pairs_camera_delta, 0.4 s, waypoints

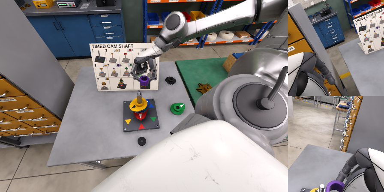R 0 -67 495, -2 86 50, -100 -5 4, 18, tips 16 26 121, 18 73 123, 7 48 68, -11 47 60. L -512 109 223, 22 56 80, 17 79 -59, 34, tips 14 -16 125, 16 -86 126, 7 -47 80, -11 -44 71. Base. Head -37 53. Camera 613, 0 -60 -80

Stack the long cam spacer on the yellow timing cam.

R: position x=-20 y=+32 z=-5 rotation rx=+0.2 ry=-0.1 rz=+0.4 grip=-15 thumb thumb_x=+2 thumb_y=+21 thumb_z=-6 index index_x=+4 index_y=-20 index_z=-9 middle middle_x=+0 middle_y=+0 middle_z=+0 ring ring_x=+0 ring_y=+0 ring_z=+0 | L: position x=+0 y=+0 z=+0 rotation rx=+0.1 ry=+0.6 rz=+0.5 grip=-1 thumb thumb_x=-1 thumb_y=+0 thumb_z=+0 index index_x=+0 index_y=+0 index_z=+1 middle middle_x=+0 middle_y=+0 middle_z=+0 ring ring_x=+0 ring_y=+0 ring_z=+0 | base forward=-1 left=+0 turn_left=+0.0
